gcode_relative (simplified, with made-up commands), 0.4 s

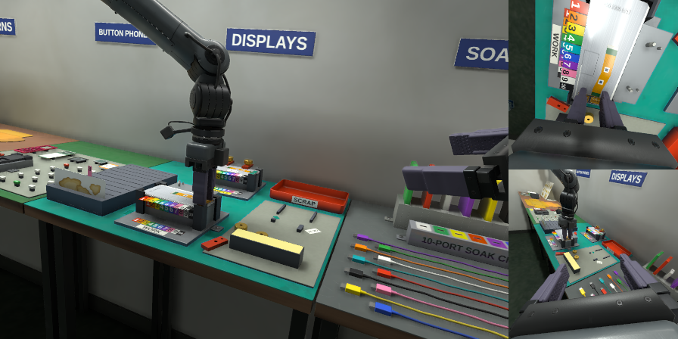R 173 -88 250, 69 68 -26, 72 -58 38, 94. L 346 306 69, 0 0 -100, 100 -2 0, 26. Base. Camera -270 28 316, 93 26 -25, 29 -95 10

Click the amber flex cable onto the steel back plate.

T2 G91 G1 X-0.1 Y-0.2 Z-10.4
